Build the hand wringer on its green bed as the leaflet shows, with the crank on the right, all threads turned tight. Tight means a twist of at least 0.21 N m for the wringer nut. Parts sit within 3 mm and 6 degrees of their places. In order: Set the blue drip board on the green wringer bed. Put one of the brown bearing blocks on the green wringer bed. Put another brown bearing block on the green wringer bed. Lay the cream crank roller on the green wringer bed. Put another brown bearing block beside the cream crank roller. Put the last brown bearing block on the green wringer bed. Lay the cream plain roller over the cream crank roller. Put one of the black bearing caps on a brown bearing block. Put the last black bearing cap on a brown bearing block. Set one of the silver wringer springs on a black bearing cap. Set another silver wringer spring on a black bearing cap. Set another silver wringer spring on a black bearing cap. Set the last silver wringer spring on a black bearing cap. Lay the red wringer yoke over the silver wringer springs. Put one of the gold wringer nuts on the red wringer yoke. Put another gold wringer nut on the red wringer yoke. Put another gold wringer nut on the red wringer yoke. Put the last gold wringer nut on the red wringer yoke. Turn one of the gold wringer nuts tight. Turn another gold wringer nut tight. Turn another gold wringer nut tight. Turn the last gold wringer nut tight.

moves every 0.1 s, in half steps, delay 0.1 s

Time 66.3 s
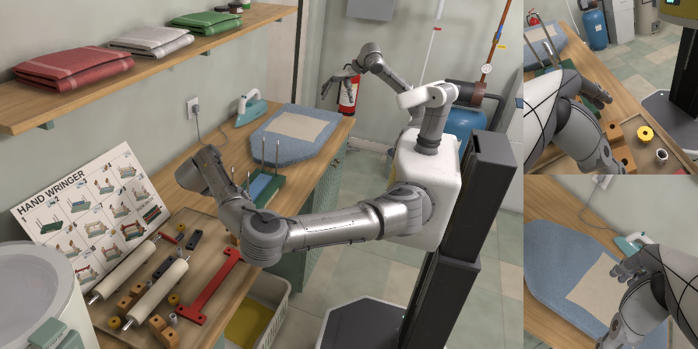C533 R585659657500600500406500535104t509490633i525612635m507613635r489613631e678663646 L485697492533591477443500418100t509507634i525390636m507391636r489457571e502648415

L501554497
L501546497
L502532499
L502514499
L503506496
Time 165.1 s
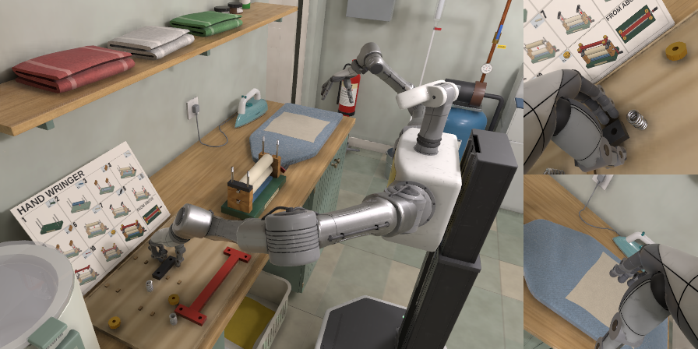C533 R584659657500600500406500535104t509490633i525612635m507613635r489613631e678663645 L433713463500600501591500458039t514478634i526422636m507422635r489456571e516628395

Lt502489500i500510500m500510500
Lt502489500i500508500m500511500
Lt500499500i500506500m500505500
L502500499t500495499i499504499m500502499
Lt501485495i499508497m500506496r500500498
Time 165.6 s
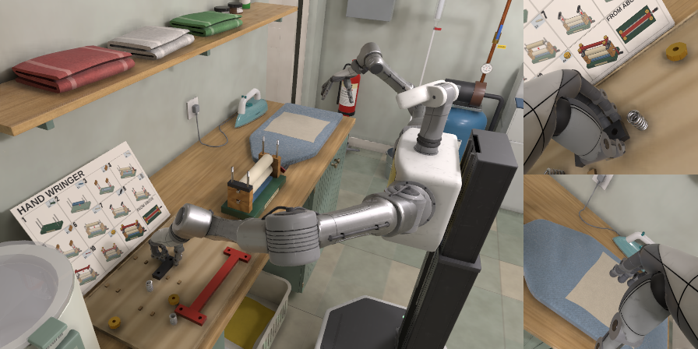C533 R585659657500600500406500535104t509490633i525612635m507613635r489613631e678663645 L433713463500600501591500458023t515471635i526432636m507431636r489456571e516628395

Lt503474491i498511496m499509495r500500497
Lt503473490i498512495m499510495r500500497
L502496499t503473490i498514495m499512495r500500497
L502482499t503474491r500500497
L502462499t502475491r500500497
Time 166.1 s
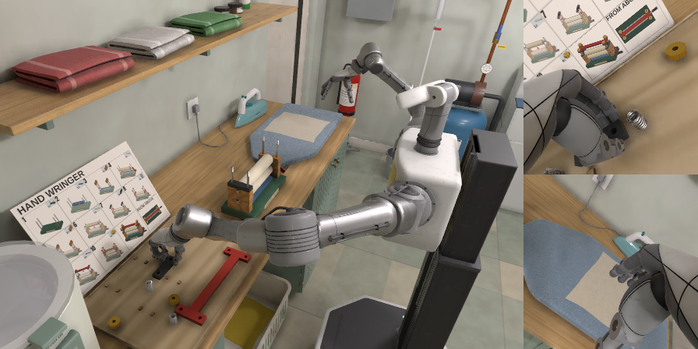C533 R584659657500600500406500535104t509490633i525612635m507613635r489613631e678663645 L433713463500600501591500458020t516468634i526432635m506432635r489456567e516628395

L505434504500508500500t502475491r500500497
L509412509500516500500t502474491r500499497
L519400524500522500500t502474491r500499497e516450505
L529400539498524501500t502474491
L540408554498526501500t502474491r500499498
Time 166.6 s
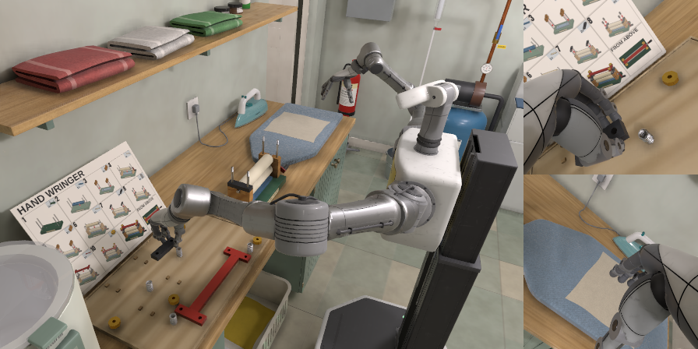C533 R584659657500600500406500535104t509490633i525612635m507613635r489613631e678663645 L436694466500600501585501447020t515468634i526432635m506432635r489455562e520620394

L547420564499528498500t502474491
L553430571499532498500t502474491r500499499
L556436577499532498500t502474491r500499499e497472524
L559444582500534500500t502474491e493472531
L561452586502534499500t502474491e489476535
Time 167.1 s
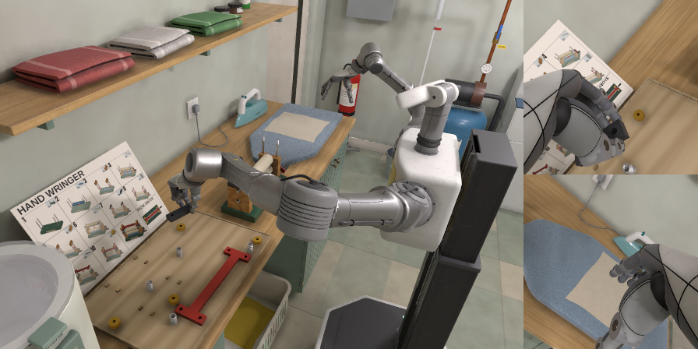C533 R584659657500600500406500535104t509490633i525612635m507613635r489613631e678663646 L448675483500600500569500427020t515468634i526432635m507432635r489454560e522612397

L562458587502534499500t502474491e486480537
L562464587499534498500t502474491
L562468587499536498500t502474491
L564472588500536500500t502474491
L565476590502536499500t502474491e478486552
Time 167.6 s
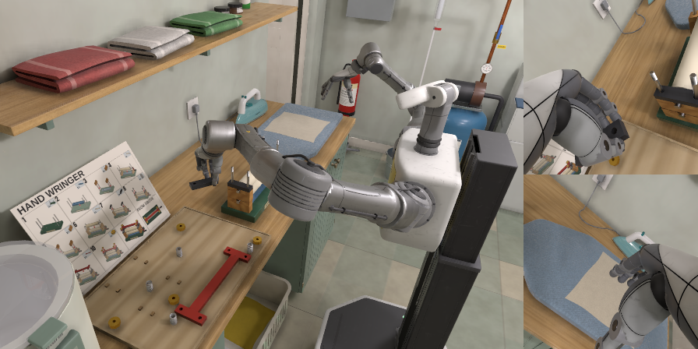C533 R584659657500600500406500535104t509490633i525612635m507613635r489613631e678663646 L464666506500600500543500410020t515468634i526432635m507432635r489454560e519607406

L565478590502536499500t502474491e477486559
L565480590502536499500t502474491e474492563
L565484590502534499500t502474491e474498566
L565486590502534499500t502474491e474500570
L564488588500534500500t502474491e475502577
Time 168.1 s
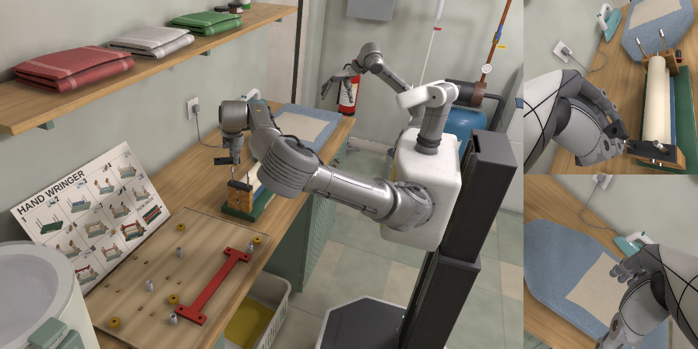C533 R585659657500600500406500535104t509490633i525612635m507613635r489613631e678663646 L481661530500600500513500401020t515468634i526432635m507432635r489454560e513604420

L564490588500534500500t502474491e476502580
L565492590502532499500t502474491e478506584
L565496590502532499500t502474491e480510587
L564498588502530499500t502475491e482512591
L565500590502528499500t502475491e487512592
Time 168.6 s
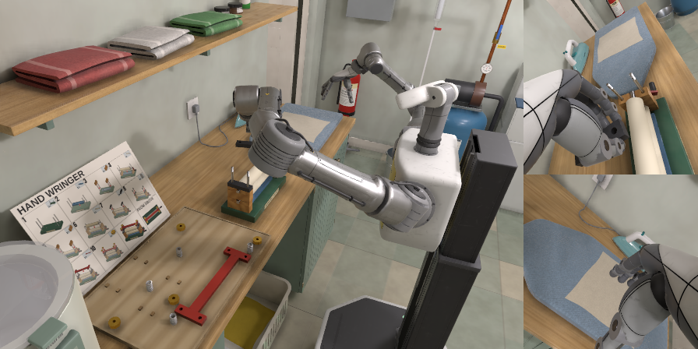C533 R585659657500600500406500535104t509490633i525612635m507613635r489613631e678663646 L498660553500600500483500402020t515468634i526432635m507432635r489454560e509604441

L564502588502528499500t502474491e492514597
L563508586500526500500t502474491
L558512580501522502500t502474491
L544516558503516501500t502475491
L528518533502510499500t502475491
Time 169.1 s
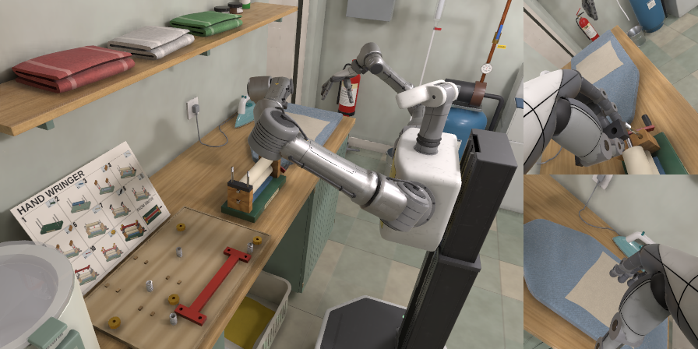C533 R585659657500600500406500535104t509490633i525612635m507613635r489613631e678663646 L514662576500600499461499408020t515468634i526432635m507432635r489454560e507608465

L512512510t502474491
Lt502474491
L501498497503500501500t502474491
Lt502475491i497515495
Lt502475491
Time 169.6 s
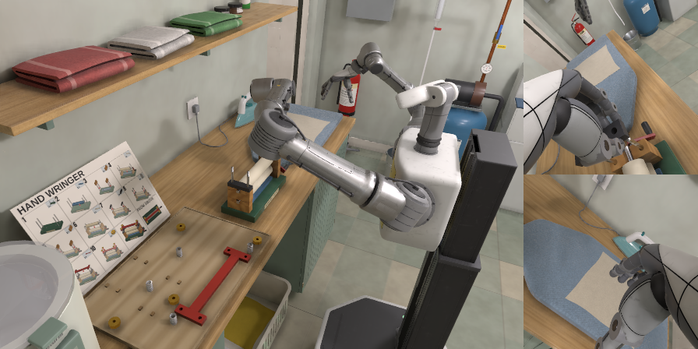C533 R585659657500600500406500535104t509490633i525612635m507613635r489613631e678663646 L516665579501600500458500409020t515468634i526432635m507432635r489454560e507610470

Lt502475491
L502502495t502474491
L502506495t502474491
L502510495t501474491e501500506
L503510496t501474491
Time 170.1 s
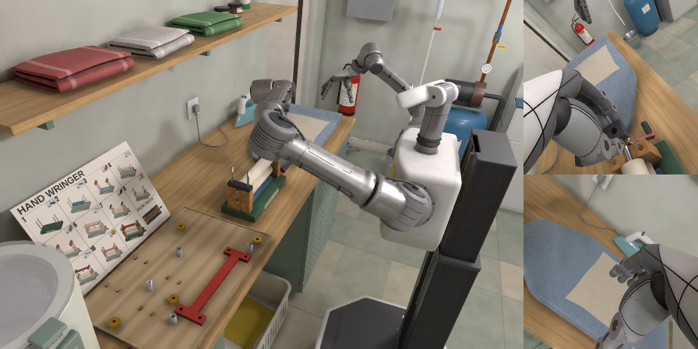C533 R585659657500600500406500535104t509490633i525612635m507613635r489613631e678663646 L516666579501600500458500409020t515468634i525432635m506432635r489454560e507611469

L504508498t501474491
L501508497t501474491
L501510497t501474491
L501510497t501474491
L503510496t501474491
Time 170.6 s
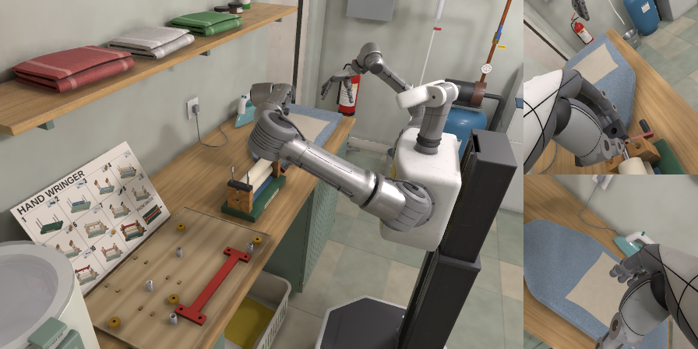C533 R585659657500600500406500535104t509490633i525612635m507613635r489613631e678663646 L516669579501600500458500409020t515468634i525432635m506432635r489454560e507611469

L503508496t501474491
L503508496500500500500t501474491
L501508497t501475491
L501508497t501475491
L501508497t501474491
